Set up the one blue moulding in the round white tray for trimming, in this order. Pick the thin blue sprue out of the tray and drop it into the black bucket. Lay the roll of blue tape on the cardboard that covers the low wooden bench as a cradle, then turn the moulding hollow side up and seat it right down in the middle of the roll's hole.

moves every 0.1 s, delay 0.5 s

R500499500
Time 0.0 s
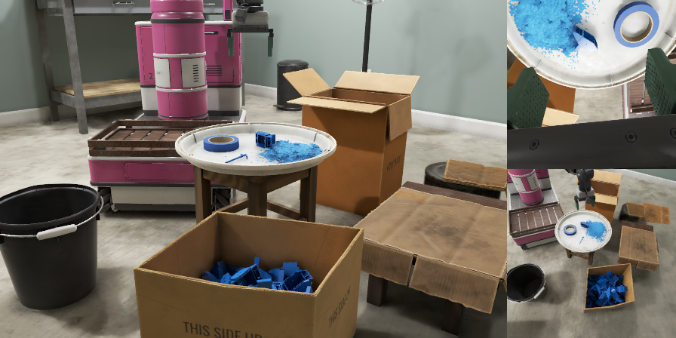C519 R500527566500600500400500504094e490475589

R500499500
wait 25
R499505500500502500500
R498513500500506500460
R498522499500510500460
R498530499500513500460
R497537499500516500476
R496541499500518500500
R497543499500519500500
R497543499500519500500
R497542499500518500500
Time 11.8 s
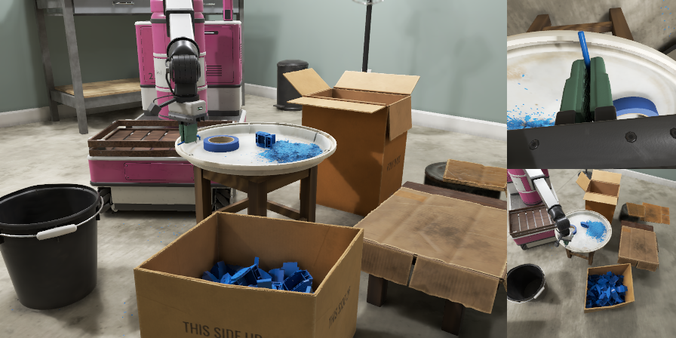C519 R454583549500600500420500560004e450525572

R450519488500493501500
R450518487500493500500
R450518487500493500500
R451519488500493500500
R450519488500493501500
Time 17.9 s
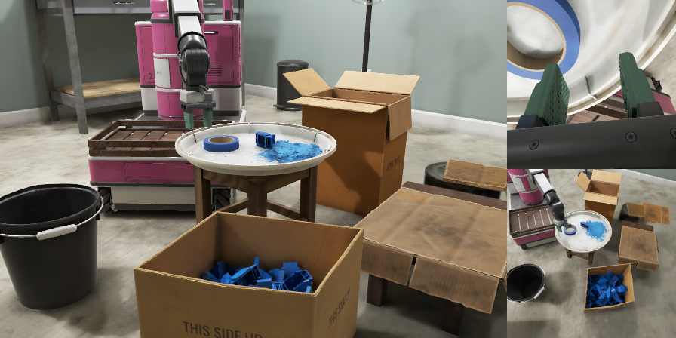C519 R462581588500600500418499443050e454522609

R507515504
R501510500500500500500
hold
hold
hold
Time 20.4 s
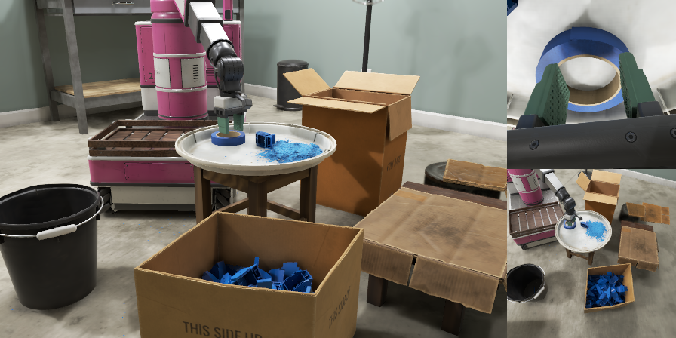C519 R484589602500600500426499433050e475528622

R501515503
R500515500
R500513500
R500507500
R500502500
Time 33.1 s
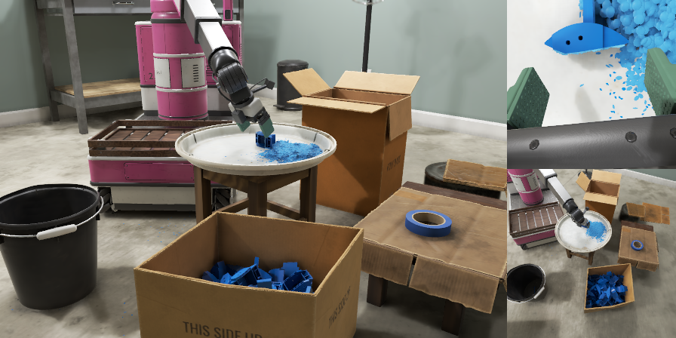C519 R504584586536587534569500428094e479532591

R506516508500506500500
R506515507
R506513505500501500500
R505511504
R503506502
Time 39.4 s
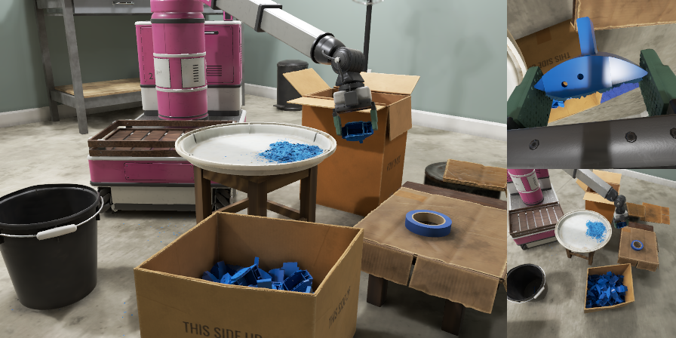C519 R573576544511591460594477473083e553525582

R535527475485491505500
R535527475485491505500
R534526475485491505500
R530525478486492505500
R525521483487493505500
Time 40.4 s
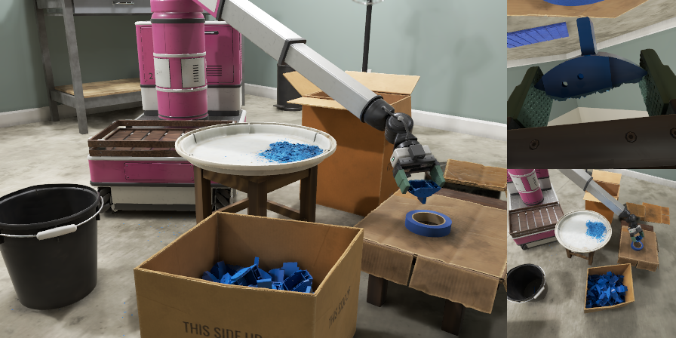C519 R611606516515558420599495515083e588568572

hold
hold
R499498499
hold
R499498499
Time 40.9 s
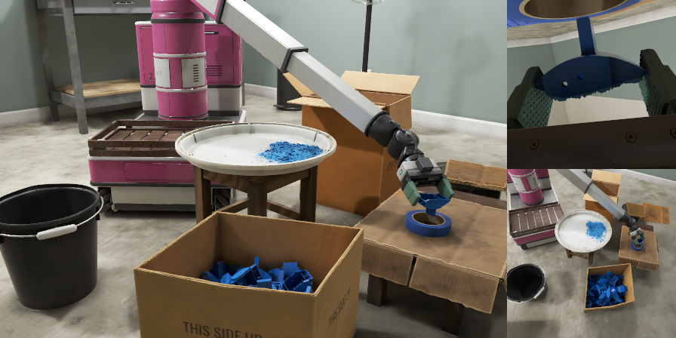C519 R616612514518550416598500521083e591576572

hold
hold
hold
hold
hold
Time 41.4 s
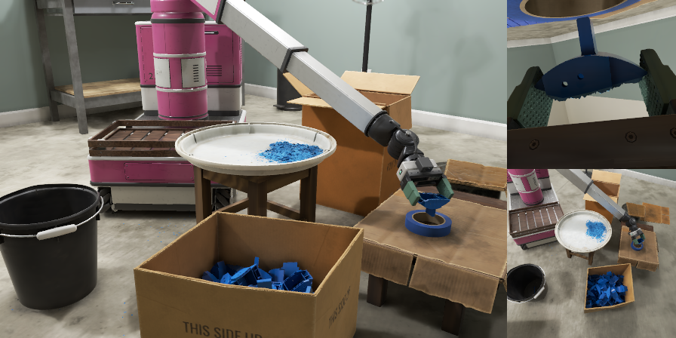C519 R615611514518550416598500521083e591576571

hold
hold
hold
hold
hold
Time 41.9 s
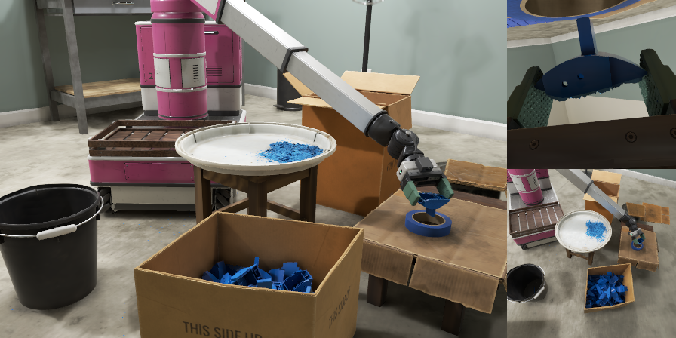C519 R615611514518550416598500521083e590576571

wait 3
R500504501499500500500
R500510502
R500513502
R500514501
R500514500
R500512500
R500506500
hold
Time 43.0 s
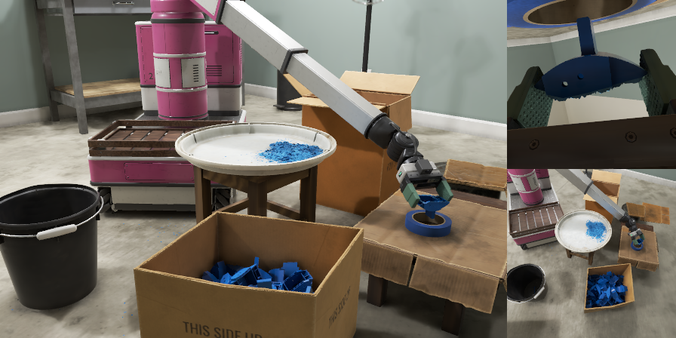C519 R615614514518550415598500521083e591578572

hold
hold
hold
hold
hold
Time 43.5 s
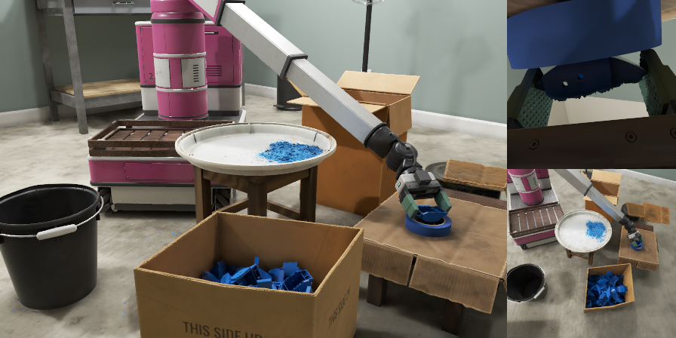C519 R615621514518550415598500521083e591585572

hold
hold
hold
R499499500500500500511
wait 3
R500496500
R500491502
R499485504
R498478506
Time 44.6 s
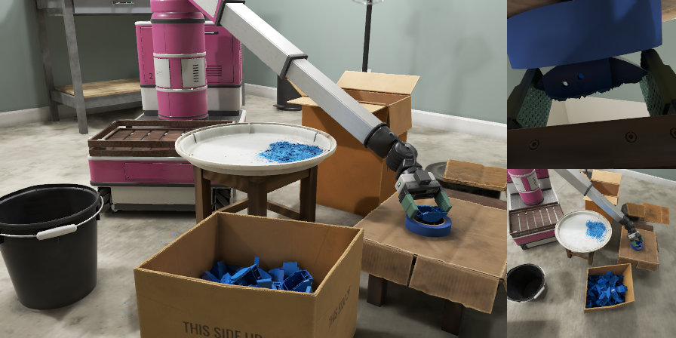C519 R615621514518550415598500521094e591585572

R498471508
R497465512
R496462515
R496463515
R497468513
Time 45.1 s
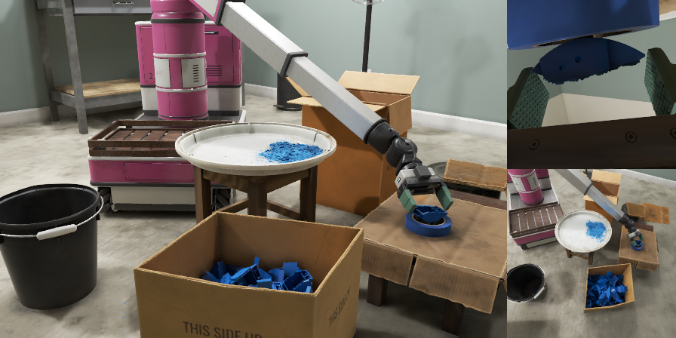C519 R615616515518550415598500521094e591582573

R498476510
R499484506
R499492503
hold
R500499500
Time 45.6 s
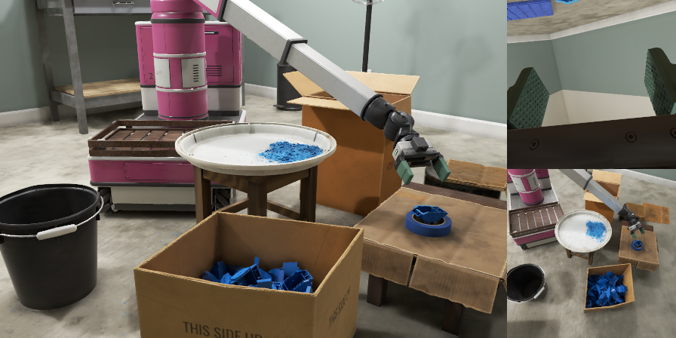C519 R613598522518550415598500521094e589565580

hold
hold
hold
R500499501
hold
hold
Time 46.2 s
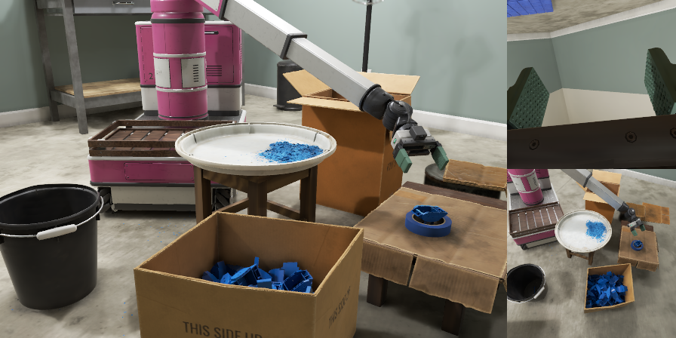C519 R613593525518550415598500521094e588559583

hold
hold
hold
hold
hold
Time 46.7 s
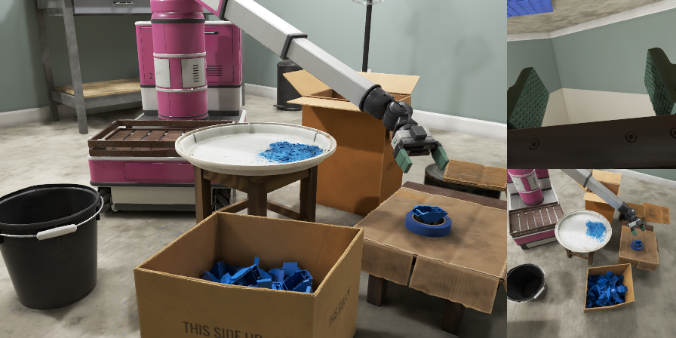C519 R613593525518550415598500521094e588559583

hold
hold
hold
hold
hold
hold
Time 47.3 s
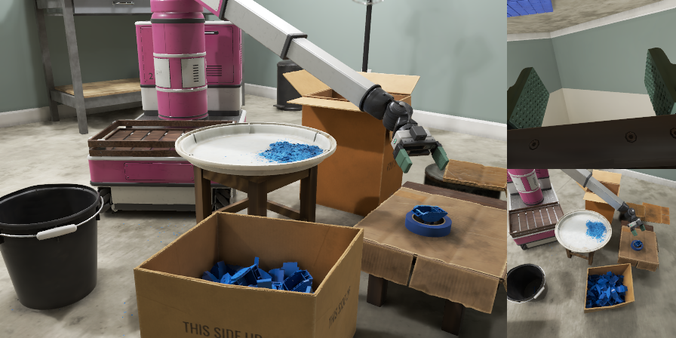C519 R613593525518550415598500521094e588559583

hold
hold
hold
hold
hold
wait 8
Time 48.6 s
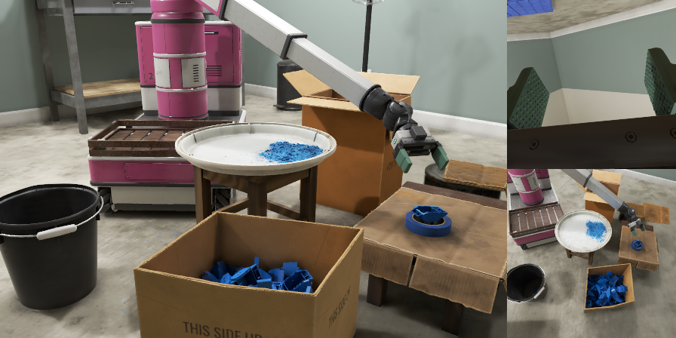C519 R613593525518550415598500521094e588559583

hold
hold
hold
hold
hold
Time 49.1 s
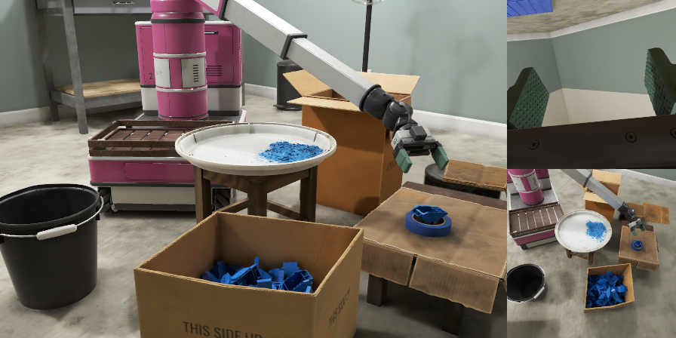C519 R613593525518550415598500521094e588559583

hold
hold
hold
hold
hold
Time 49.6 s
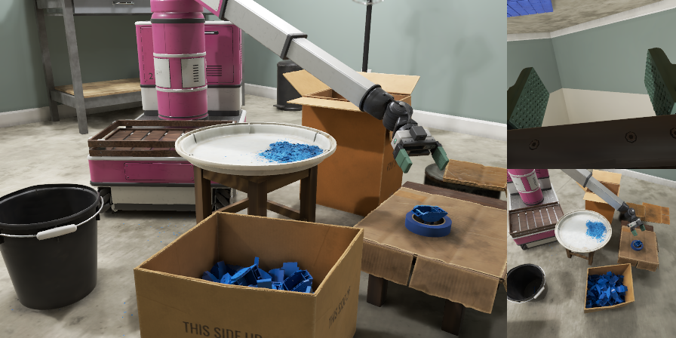C519 R613593525518550415598500521094e588559583

hold
hold
hold
hold
hold
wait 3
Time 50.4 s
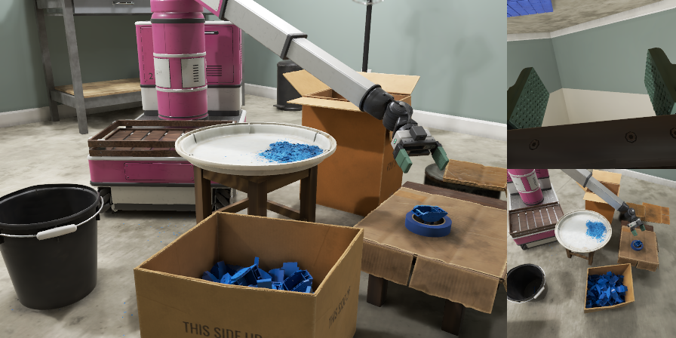C519 R613593525518550415598500521094e588559583

hold
hold
hold
hold
hold
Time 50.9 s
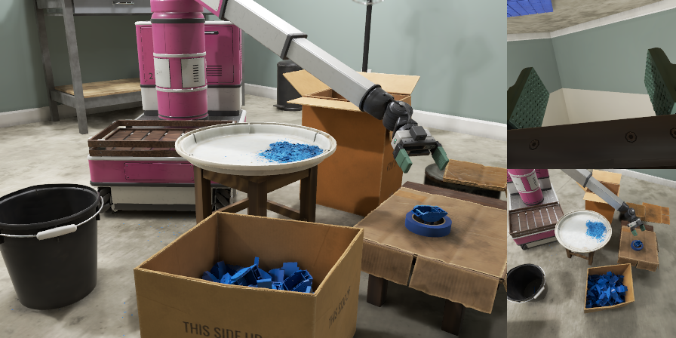C519 R613593525518550415598500521094e588559583

hold
hold
hold
hold
hold
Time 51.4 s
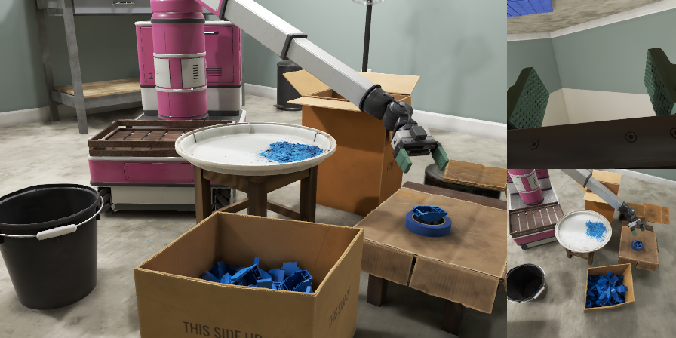C519 R613593525518550415598500521094e588559583

hold
hold
hold
hold
hold
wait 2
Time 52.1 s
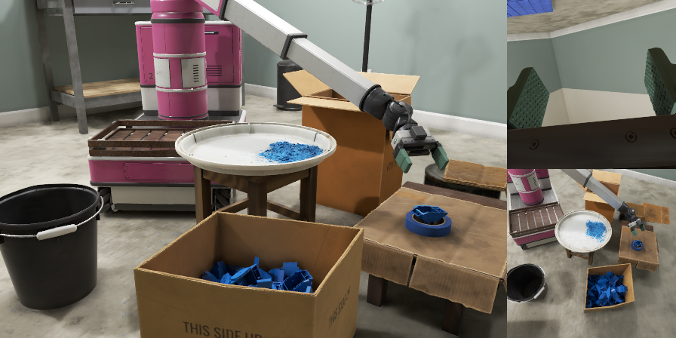C519 R613593525518550415598500521094e588559583

hold
hold
hold
hold
hold
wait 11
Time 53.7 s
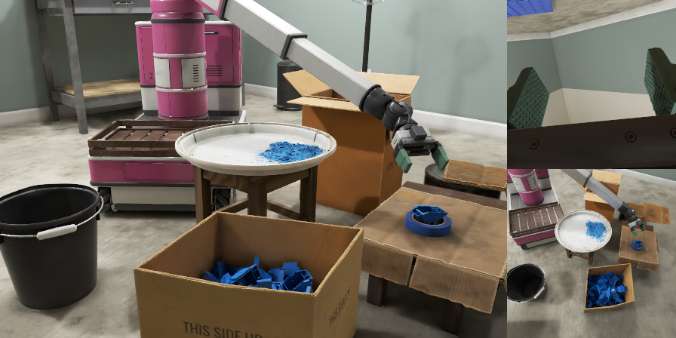C519 R613593525518550415598500521094e588559583

hold
hold
hold
hold
hold
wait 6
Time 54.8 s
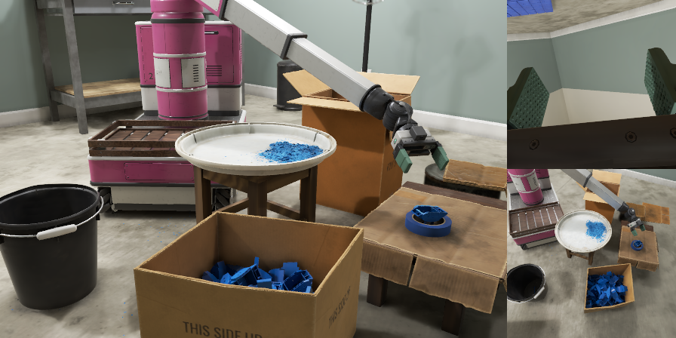C519 R613593525518550415598500521094e588559583

hold
hold
hold
hold
hold
hold
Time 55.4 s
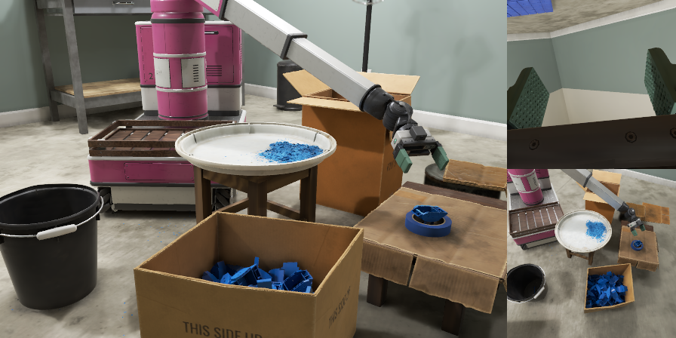C519 R613593525518550415598500521094e588559583

hold
hold
hold
hold
hold
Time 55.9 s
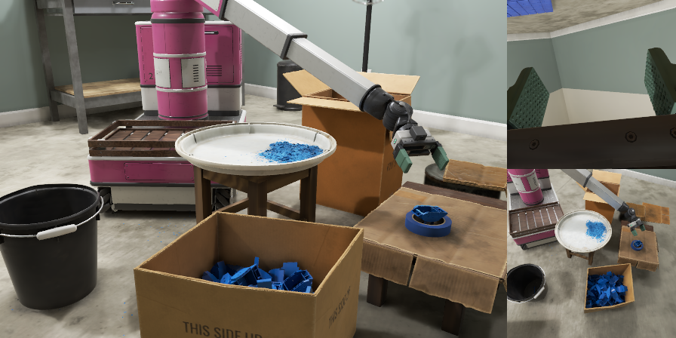C519 R613593525518550415598500521094e588559583

done
